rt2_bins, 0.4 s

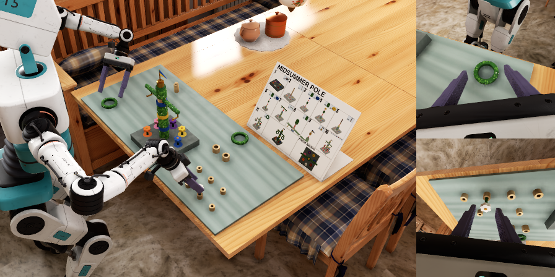R 500 -375 90, 50 1 -86, -2 100 0, 48. L 359 302 61, -49 -51 -70, -72 69 0, 91. Base. Camera 96 -1437 1351, 29 68 -68, 92 -39 0

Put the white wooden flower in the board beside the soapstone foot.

0 136 129 113 128 128 128 209 128 128 128 128 128 128 74 128 128 128
